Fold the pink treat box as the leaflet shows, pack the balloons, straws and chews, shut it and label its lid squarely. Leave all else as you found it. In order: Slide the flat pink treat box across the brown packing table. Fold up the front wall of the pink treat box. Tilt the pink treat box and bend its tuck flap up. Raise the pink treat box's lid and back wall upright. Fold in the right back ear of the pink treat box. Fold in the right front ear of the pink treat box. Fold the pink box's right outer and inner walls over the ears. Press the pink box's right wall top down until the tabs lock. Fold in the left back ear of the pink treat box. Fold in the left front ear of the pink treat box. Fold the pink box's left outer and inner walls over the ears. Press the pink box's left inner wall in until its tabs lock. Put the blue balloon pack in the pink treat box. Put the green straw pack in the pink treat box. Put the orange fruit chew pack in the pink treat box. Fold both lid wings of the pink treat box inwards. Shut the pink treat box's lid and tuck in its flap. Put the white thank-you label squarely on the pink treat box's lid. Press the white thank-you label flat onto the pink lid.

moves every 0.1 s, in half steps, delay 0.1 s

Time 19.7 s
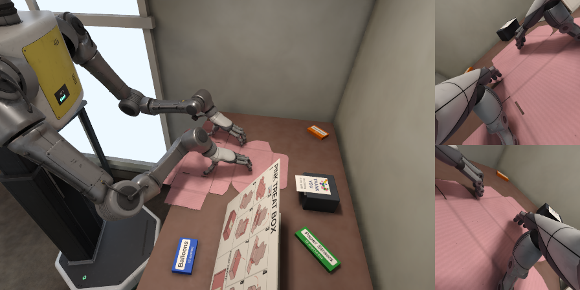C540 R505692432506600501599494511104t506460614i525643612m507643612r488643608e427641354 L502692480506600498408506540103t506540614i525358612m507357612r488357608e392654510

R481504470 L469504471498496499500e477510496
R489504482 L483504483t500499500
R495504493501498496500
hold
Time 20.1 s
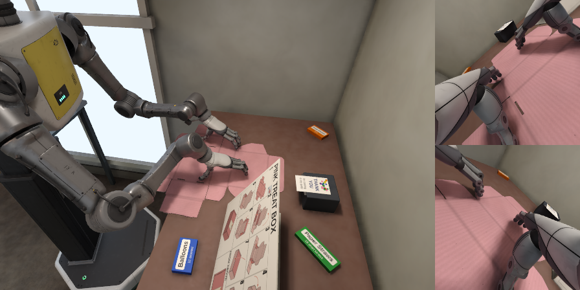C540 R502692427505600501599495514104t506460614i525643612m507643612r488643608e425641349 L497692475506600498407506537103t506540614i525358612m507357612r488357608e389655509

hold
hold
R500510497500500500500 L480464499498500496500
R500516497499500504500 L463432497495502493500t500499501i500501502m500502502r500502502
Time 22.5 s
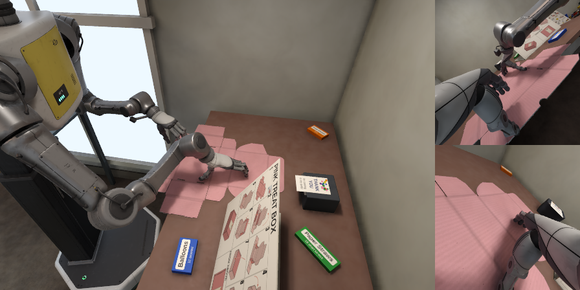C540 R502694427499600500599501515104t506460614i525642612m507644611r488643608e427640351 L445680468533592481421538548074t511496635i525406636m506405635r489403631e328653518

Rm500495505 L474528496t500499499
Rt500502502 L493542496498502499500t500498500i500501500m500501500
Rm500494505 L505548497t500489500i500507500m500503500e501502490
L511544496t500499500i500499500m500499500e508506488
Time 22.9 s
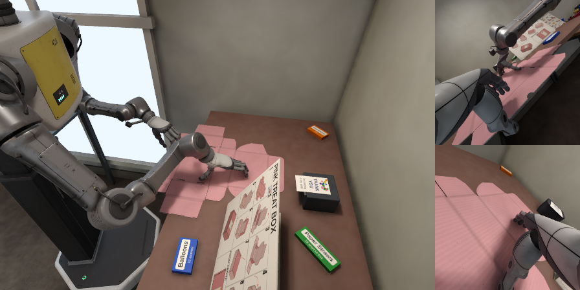C540 R502694428500600500599500515104t506460614i525642612m506644612r488643608e427640351 L442688468534591479422541548070t511493634i525407636m506406635r489403631e324652518

L528526492e525512489
Ri500501500 L543504489
Rm500493504 L542478491
L531460492
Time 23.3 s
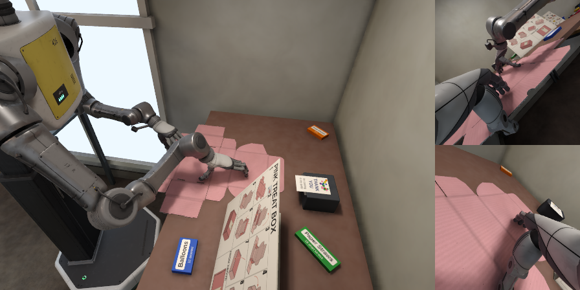C540 R502694428500600500599500515104t506460614i525643612m506644612r488643608e427640351 L449690466534591479422540548074t511494634i525404636m506404635r489403631e331655516

R495518496 L521446494500500503500
L521440494499502507500
Rm502493505 L529440493498504514500t501494501
L540444490497504519500t501492501
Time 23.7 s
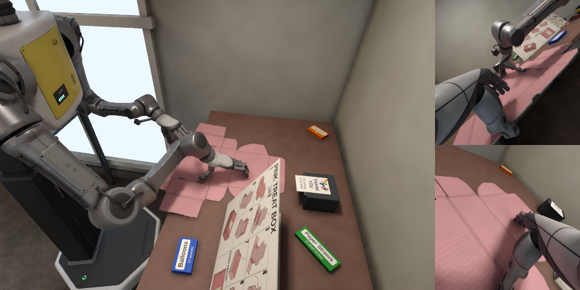C540 R502693427498600499599502514104t506460614i525643612m505644612r488643608e428640351 L453679465529593478421536549080t510501633i525404636m506404635r489404631e339656518

Rm503492505 L553454487497506519500t502490501
L560466485497506519500t502488501
Rm504492505 L563480485499504520500t502488501
L563490485499504520500t502489501
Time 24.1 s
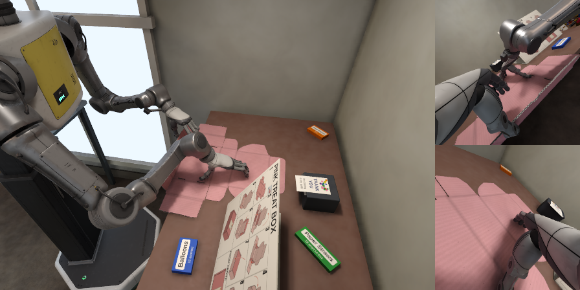C540 R502694427499600500599501514104t506460614i525643612m505644612r488643608e427640351 L464673463515596475418526551077t511497634i525404636m506404635r489404631e360657522

Rm504491505 L563502485497504519500t502489500
Rm504491505 L563512485496502517500
L556522487497502516500t502490500e570492486
L543524489498502512500
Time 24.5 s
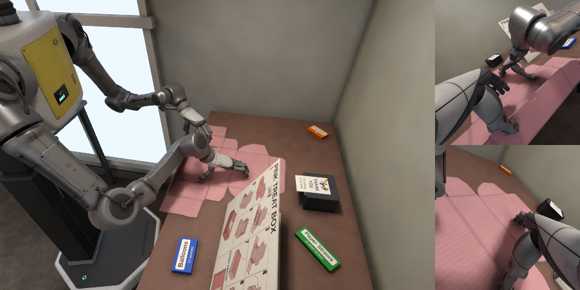C540 R502694427500600500599501513104t506460614i525643612m506644612r488643608e427640351 L475675460502596473416516552073t511493634i525404636m506404635r489404631e377655521

Rm504490505 L526516494499500507500
hold
Rm504490506
L501498498
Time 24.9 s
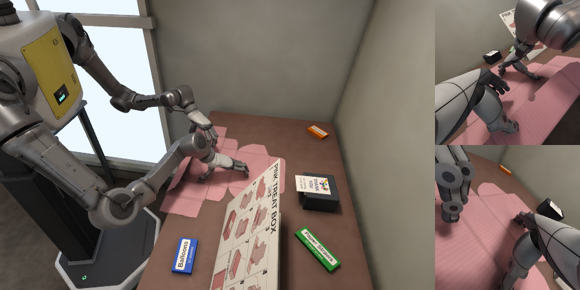C540 R502694427500600500599501513104t506460614i525643612m507643612r488643608e427640351 L478677460498596473415513552073t511493634i525404636m506404635r489404631e381654520

L498484499t501493501
L497466500t501494501
L494456500
R494514498 L496456502t500498500m500502500r500502500
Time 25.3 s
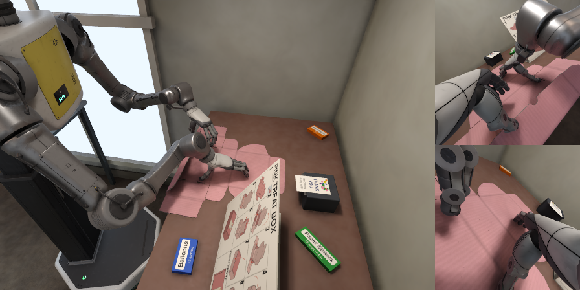C540 R502694427500600500599500513104t506460614i525643612m507642612r488643608e427640351 L478671460499596473416514552069t512489635i525404636m506404635r489404631e382654521

R494500498 L510460506500496500500t500501500m500501500
R494482498i500496503m501494505r500499502 L527464512501492498500t500497499i500502500m500502500
R497468497t500504503i500493506m498495505r500495505 L532466514501490498500t500493499i500505500m500502500
R497462500t501507504i500490509m497496505r500492508e515486492 L532466514501488498500t499503500i500501500m500501500
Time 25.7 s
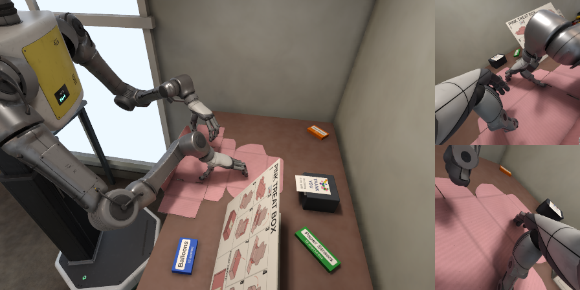C540 R502691427499600500599501514104t506463616i525639615m508636617r489641611e427640350 L483664462500596473413514548063t513486634i525406636m506406635r489405631e387652521

R493462499t501507507i500490509m498494506r500490509 L532466514503488500500t499506500i500500499
R487468500t501511508i500489509m499491508r500489509 L534468513504490498500i500499500
R479478503t501512507i500489508m500490508r500489508 L536470507504490498500
R472488505500498500500t501511505i500489507m500489508r500489508 L540470502504490498500
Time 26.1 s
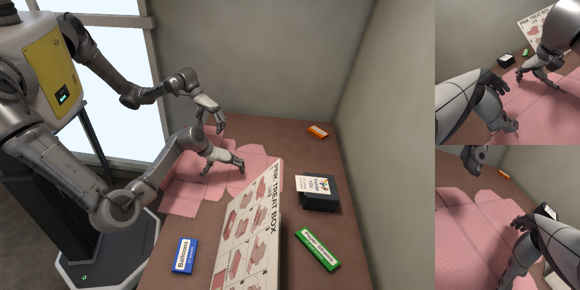C540 R499684427499600500599501514104t507475625i525626627m506627626r489628622e428639348 L490658465503597475410513541069t512491634i525406636m506406635r489405631e394650520

R466494506i500489507m500489507r500489507 L541472495504490498500
R465498504500498500500i500489506m500489506r500489506 L541474492504490498500
R465498504500498500500t500502500i500489504m500489504r500489504 L540478484504492498500
R464500506500496500500t500504501i500489502m500489502r500490502 L541480480504494498500
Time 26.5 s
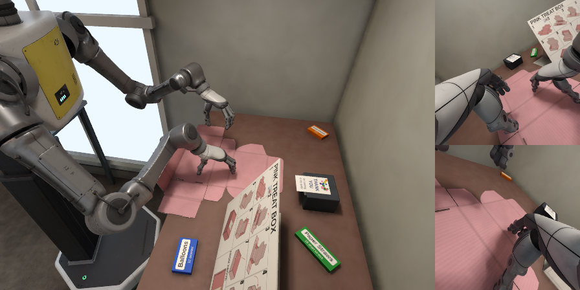C540 R493684428499600500599501516104t508482629i525611635m506613634r489613630e425641347 L499653464505597478407513536069t512492634i525406636m506406635r489405631e403647517

R465500507t501507504i500491501m500490501r500490501 L541482477505494497500
R466498506500498500500t501509504i500491500m500490500r500490500 L539482475507494498500
R466498506500498500500t501510503i500490500m500490500r500490500e491504495 L538484474507494498500
R465498504t502510501i500496499m500495500r500495500e492504494 L539484473504494498500
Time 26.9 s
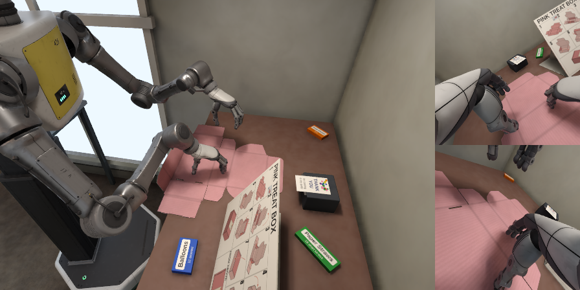C540 R486684430499600500598501518090t509492633i525598636m506599635r489600631e422642346 L508649459506598482406512532069t512492634i525406636m506406635r489405631e412643511

R466498506500498500500t501508500i500496500m500495500r500495500 L539484473504496498500
R465498507500498500500t501508500m500496500r500496500 L539484473505496497500
R465498507500496500500t501506500m500497500 L539484473507494498500e542470481
R464498506t501506500i500499500 L537484471506494500500e543464492
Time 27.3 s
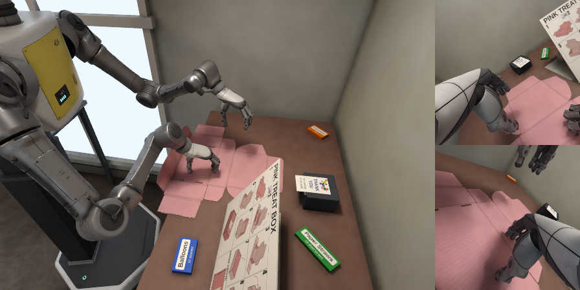C540 R479683431500600500598500519075t511503634i525594635m506594635r489595631e419644345 L517647454508599486405511529069t512492634i525406636m506406635r489405631e420639506

R466498506500498500500t500506501i500497500m500498500 L538484474504494498500e543464489
R465498507500498500500t501516500i500491500m500495500 L538486474504496498500e538468480
R465498507t500502500i500499500m500499500 L539484473505496497500e541464482
R466498506500496500500i500503500m500502500 L539482473505494497500e545458491
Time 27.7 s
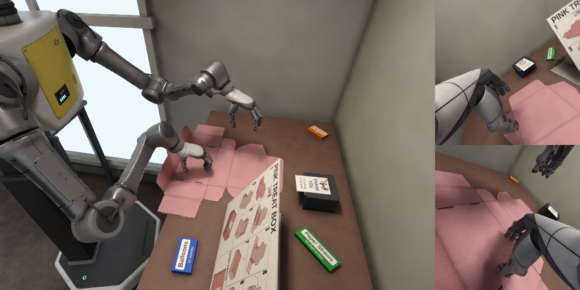C540 R472683432500600500598500521059t513514634i524589636m506591635r489594631e416645344 L525644448508599490404511527069t512492634i525406636m506406635r489405631e429631504

R466502506 L538484474505494497500e542458488
R469504505 L538484474504496498500e541456485
R478514505 L539484473504496498500e541452485
R487524502500498500500 L538484474504494498500e539452478
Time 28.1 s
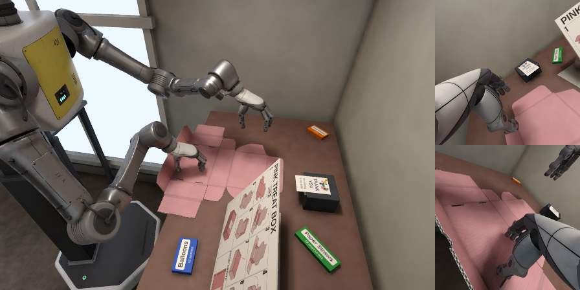C540 R466685433500600500598500522069t512509634i525593635m506594635r489594631e413647344 L534641443510599494403511523069t512492634i525406636m506406635r489405631e437622501

R494528500 L538484474504494498500e536452476
R496526499 L535484474504496498500e537450479
R497516500 L523490485504498498500
L508494496
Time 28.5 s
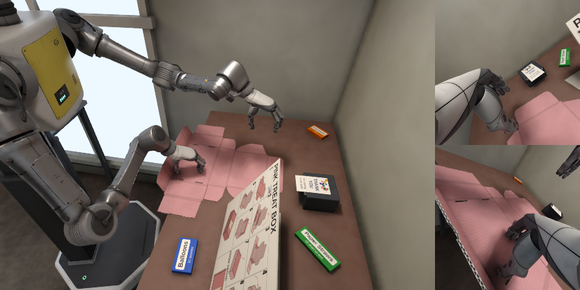C540 R466688433501600501597499523068t512509634i524593635m506594635r489594631e412647344 L541638438510599498403510521069t512492634i525406636m506406635r489405631e444613498

R497516500
Ri501501500m501501501
L499500502
hold
L499500502
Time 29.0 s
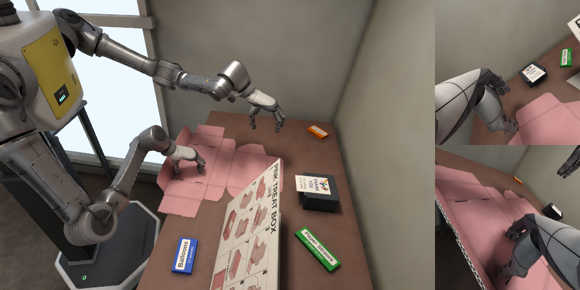C540 R466688433501600501597499523069t512508634i525593635m506593635r489594631e412648344 L541638438511599498403511521069t512492634i525406636m506406635r489405631e444613497

Ri501502500 L500500503
Rm501501502
Rt500499501 L500500503
Rm501502502
Rt500500501
R494516498498500493500i499499500 L503504500
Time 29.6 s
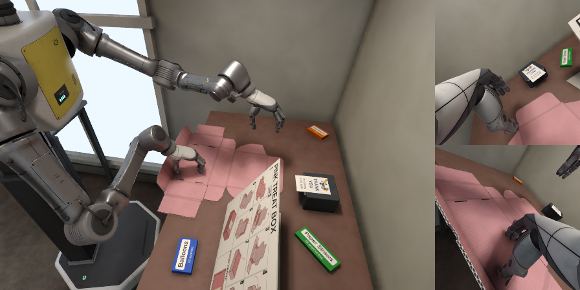C540 R466688433501600500597499523069t512508634i526595635m506593635r489594631e412648344 L542639439510599498403511521069t512492634i525406636m506406635r489405631e444613498

R490516499496500481500 L514512496
R489514501492500469500m501503501 L521518494
R487514500491500464500 L522520492499500502500
R490514499493500462500m500504501 L521522494
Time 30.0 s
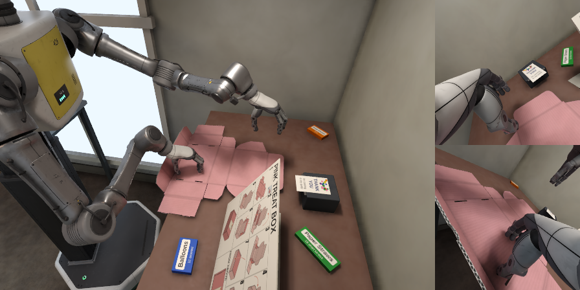C540 R465687433515599496596486523069t512508634i525594635m507593636r489594631e408650345 L545642438510599498403510521069t512492634i525406636m506406635r489405631e445612494

R490516499493500462500m500504500e480508496 L519524496500500503500
R490516499493500462500t500499499 L515524497502500504500
R493516499493500462500 L512524495500500506500
R496516499495498469500 L510524498500500506500
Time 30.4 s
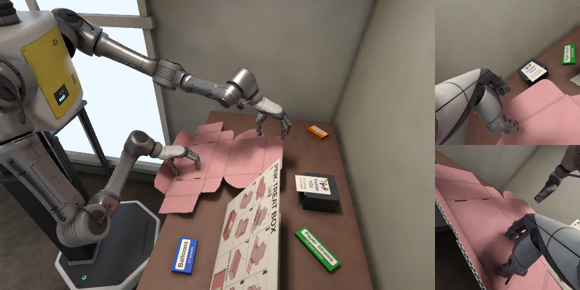C540 R464686434539591491590464524069t512509634i525594635m507594635r489594631e404652346 L548646437507600498402507521069t512492634i525406636m506406635r489405631e446610490

L510524498502500507500
R505514497500500494500 L503520500502500501500
L490512502498500493500
R505514497t500499501 L479510509496500486500
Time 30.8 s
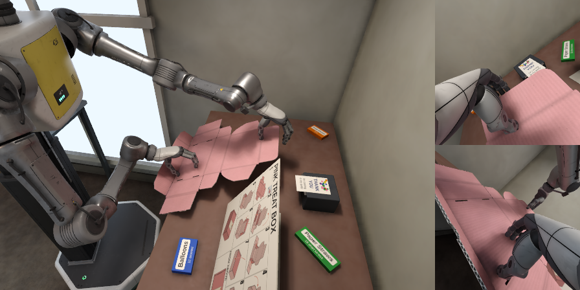C540 R463686434548587490586456525069t512508633i525594635m507594635r489594631e403652346 L549651436504600499402505521069t512492634i525406636m506406635r489405631e446610488

L477506509496500483500
L481504504498500487500
hold
Rm500503501
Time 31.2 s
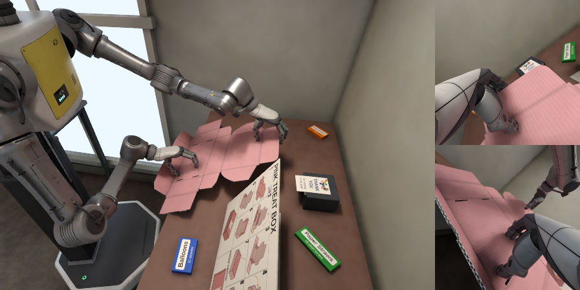C540 R463686434548587490586456525069t512509634i525594635m507594635r489594631e403652346 L546652437514599497403515521069t512492634i525406636m506406635r489405631e442617494

L500502500
hold
Rt500498501 L496498502498500490500i500501500
L490492502494500476500
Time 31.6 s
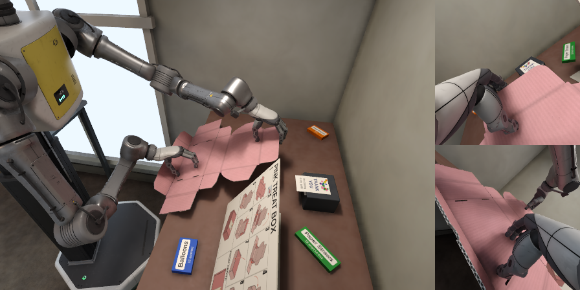C540 R463686434548587490586456525069t512509634i525594635m507594635r489594631e403652346 L546652437514599497403515521069t512492634i525405636m506406635r489405631e441618494

L485490506491500464500i500502499
L482490506490500460500
L482494506491500458500e447558526
R507516495501500496500 L481494504491500458500
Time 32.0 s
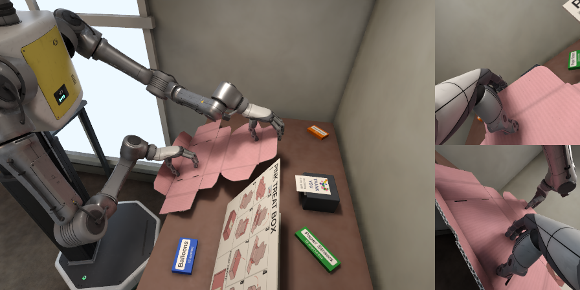C540 R463686434547587490586456525070t512508635i525594635m507594636r489594631e403652346 L544649438537592491410538519070t512493634i525405635m506406635r489405631e432629500

Rt500499499 L475498505491500458500t500501500i500501500m500498500r500500501
L469498505489500457500i500501501
L465502507490500463500t499503500i500499501m500497500r500499500
Rt500503500m500502500 L461504509493500471500t499506500i500498501m500496500r500498500e432550490
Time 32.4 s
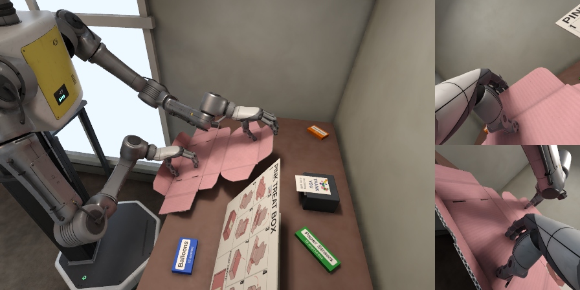C540 R463686434547587490586456525074t511504633i525594635m507594635r489594631e403652346 L540647439561578486424563516074t512493634i525402635m506402636r489403632e418641500

Rt501505500 L459504508496500481500m500498500r500497500e450532510
Rt501506501 L462504507t500502500m500499500r500498500e466520521
Rm499502501 L464506509498500499500e477512525
Rt501507501 L465506510500500506500t500499500
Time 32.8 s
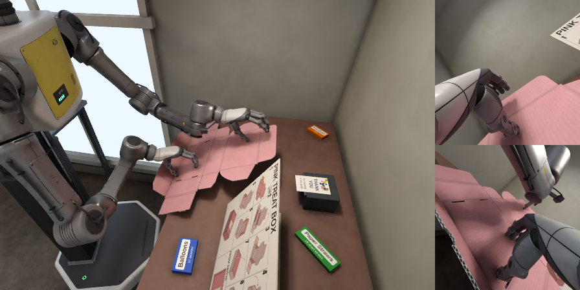C540 R463687434548587490586456525074t511504633i525594635m507594635r489594631e403652346 L532648440569570485431571515081t511498634i525401636m506400635r489400632e410647503

Rt501508501 L469506508502500513500t501496500i500501500m500503500r500502500
Rt501509501m499502501 L472504505504500517500t501495500i500503500m500505500r500504500
Rt502510500 L479502503504500514500t501495500m500505500r500504500
Rm499501501 L489502501504502508500i500503500r500503500
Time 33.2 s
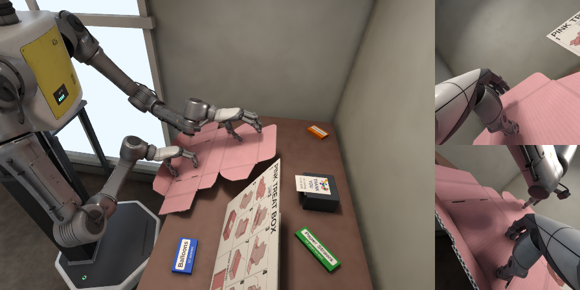C540 R463686434548587490586456526074t511504634i525594635m507594635r489594631e403652346 L525649442563576486426565515074t511494634i525403636m506404635r489403632e410646509

Rt502511500 L511496496504502511500t501495500i500505500m500505500r500505500
L539486491506500524500t501495500i500508500m500505500r500508500
Rt502512501 L558478487507498535500t501495501i500509500m500505500r500505500
L565474485509500539500t501495501i500503500m500505500r500505500
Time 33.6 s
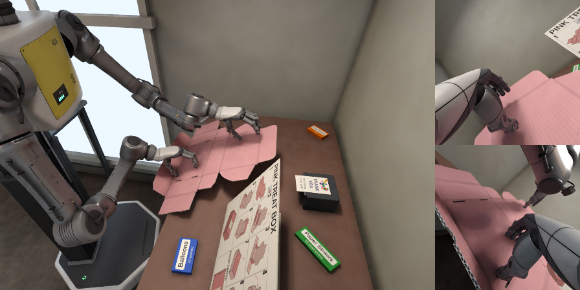C540 R463687434548587490586455526073t511505633i525594635m506595635r489594631e403652346 L529648441554584488418555518062t512488634i525411636m506410635r489410632e421637509

Rt502513501m500500501 L564480502509498536500t501496500i500504500m500505500r500505500
Rt502514501 L561490533507492529500i500505500m500505500r500505500
Rm500499501 L545500543503490521500t501497500m500505500r500505500e540454502
Rt502515500 L521500528t501496500
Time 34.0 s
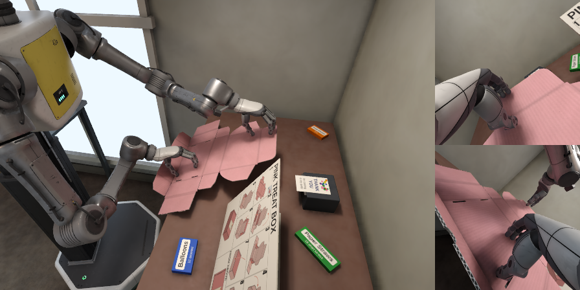C540 R463686434548587490586456525073t511505634i525594635m506595635r489594631e403652346 L541646445533594494407533516051t513484634i525417636m506416636r489416632e435624507

Lt500494499i500504499
Rt503516500m500498501 L500500500t500499500i500501500
Lt500499500
L504500493502500501500t499505500i500495500m500496500r500496500
